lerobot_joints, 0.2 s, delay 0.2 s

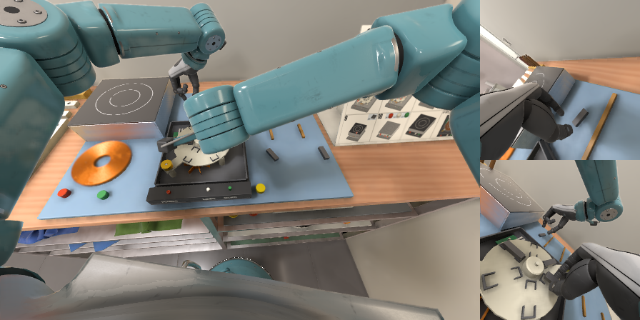R joints 117 -1 -101 111 54 -84 107, 454 100 84, 20 4 -98, 96 20 20, 2, tips 15 34 124, 16 58 126, 7 45 63. L joints 113 18 -110 64 78 -102 122, 626 244 68, -3 0 -100, -16 -99 1, 12, tips 15 -28 125, 15 -66 125, 6 -43 74. Torso joints 239. Base. Camera 168 10 392, 57 7 -82, 13 -99 0
{"right_j1.pos": 117.5, "right_j2.pos": -1.0, "right_j3.pos": -101.4, "right_j4.pos": 110.8, "right_j5.pos": 53.6, "right_j6.pos": -84.1, "right_j7.pos": 106.8, "right_grip.pos": 2, "right_thumb_x.pos": 15.2, "right_thumb_y.pos": 34.1, "right_thumb_z.pos": 124.3, "right_index_x.pos": 15.7, "right_index_y.pos": 57.8, "right_index_z.pos": 126.0, "right_middle_x.pos": 6.8, "right_middle_y.pos": 44.8, "right_middle_z.pos": 63.0, "left_j1.pos": 113.1, "left_j2.pos": 18.2, "left_j3.pos": -110.5, "left_j4.pos": 64.0, "left_j5.pos": 78.0, "left_j6.pos": -102.1, "left_j7.pos": 121.7, "left_grip.pos": 12, "left_thumb_x.pos": 15.4, "left_thumb_y.pos": -28.0, "left_thumb_z.pos": 124.6, "left_index_x.pos": 15.3, "left_index_y.pos": -66.0, "left_index_z.pos": 125.3, "left_middle_x.pos": 5.9, "left_middle_y.pos": -43.3, "left_middle_z.pos": 73.8, "t1.pos": 239.1, "forward.pos": 0.0, "left.pos": 0.0, "turn_left.pos": 0.0}

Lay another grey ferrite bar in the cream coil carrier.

{"right_j1.pos": 117.5, "right_j2.pos": -1.0, "right_j3.pos": -101.4, "right_j4.pos": 110.9, "right_j5.pos": 53.6, "right_j6.pos": -84.0, "right_j7.pos": 106.8, "right_grip.pos": 0, "right_thumb_x.pos": 16.3, "right_thumb_y.pos": 46.0, "right_thumb_z.pos": 121.1, "right_index_x.pos": 17.9, "right_index_y.pos": 45.1, "right_index_z.pos": 121.7, "right_middle_x.pos": 6.8, "right_middle_y.pos": 44.7, "right_middle_z.pos": 62.8, "left_j1.pos": 109.3, "left_j2.pos": 12.4, "left_j3.pos": -110.4, "left_j4.pos": 49.8, "left_j5.pos": 77.7, "left_j6.pos": -102.2, "left_j7.pos": 122.2, "left_grip.pos": 12, "left_thumb_x.pos": 15.3, "left_thumb_y.pos": -28.2, "left_thumb_z.pos": 124.6, "left_index_x.pos": 15.1, "left_index_y.pos": -66.2, "left_index_z.pos": 125.1, "left_middle_x.pos": 5.8, "left_middle_y.pos": -43.6, "left_middle_z.pos": 74.0, "t1.pos": 239.1, "forward.pos": 0.0, "left.pos": 0.0, "turn_left.pos": 0.0}
